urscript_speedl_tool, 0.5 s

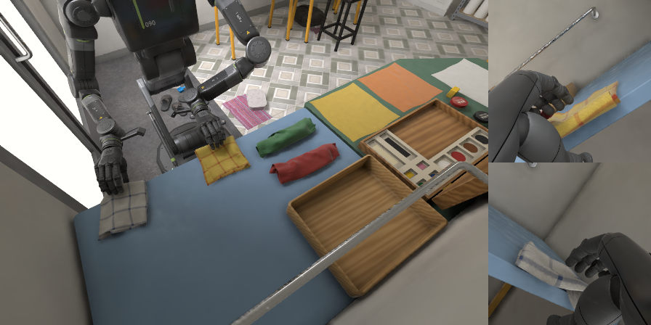R -404 655 367, 24 64 -73, 20 -77 -61, 65, tips 15 7 124, 21 87 125, 4 87 125, -13 87 122, -27 89 109. L -129 656 532, 33 64 -69, -28 77 58, 65, tips 15 -7 124, 21 -86 125, 4 -87 125, -13 -87 121, -28 -89 109. Base. Camera 663, -2 82 57, 100 2 0

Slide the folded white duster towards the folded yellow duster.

speedl(in_tool([0.001, 0.026, 0.032, 0.00, 0.00, 0.00]), a=5) # right
rq_move(82) # right
set_thumb([0.000, 0.000, 0.000]) # right
set_index([0.000, 0.000, 0.000]) # right
set_middle([0.000, 0.000, 0.000]) # right
set_ring([0.000, 0.000, 0.000]) # right
set_little([0.000, 0.000, 0.000]) # right
speedl(in_tool([-0.003, -0.025, 0.029, 0.00, 0.00, 0.00]), a=5) # left
rq_move(82) # left
set_thumb([0.000, 0.000, 0.000]) # left
set_index([0.000, 0.000, 0.000]) # left
set_middle([0.000, 0.000, 0.000]) # left
set_ring([0.000, 0.000, 0.000]) # left
set_little([0.000, 0.000, 0.000]) # left
set_base([0.000, 0.000, 0.000])
